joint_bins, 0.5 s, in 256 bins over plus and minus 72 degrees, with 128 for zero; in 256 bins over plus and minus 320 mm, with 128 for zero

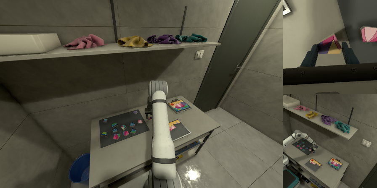R joints 24 52 91 0 37 -7, 604 -236 62, 1 0 -100, 29 96 0, 52. Torso joints 484. Base. Camera 5 115 824, 76 -32 -56, -39 -92 0

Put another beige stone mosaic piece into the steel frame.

151 125 135 127 123 104 108 128 128 128 128
